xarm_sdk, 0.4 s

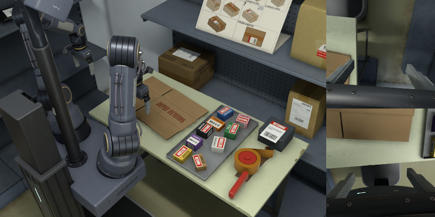R 307 -27 192, 0 0 -100, 0 -100 0, 110. L 366 410 173, 0 0 -100, 0 100 0, 110. Base. Camera -490 -941 1218, 54 52 -66, 66 -75 -5
right.set_servo_cartesian([307.3, -27.2, 191.5, 179.9, 0.1, 0.0])
right.set_gripper_position(850)
left.set_servo_cartesian([365.8, 409.7, 172.8, -179.9, -0.1, -180.0])
left.set_gripper_position(850)
base.move(0.0, 0.0, 0.0)

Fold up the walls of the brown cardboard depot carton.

right.set_servo_cartesian([344.2, -58.8, 187.3, 179.8, 0.1, 16.7])
right.set_gripper_position(541)
left.set_servo_cartesian([402.7, 375.9, 172.9, -178.1, -0.1, -181.6])
left.set_gripper_position(541)
base.move(-0.1, 0.1, 0.0)
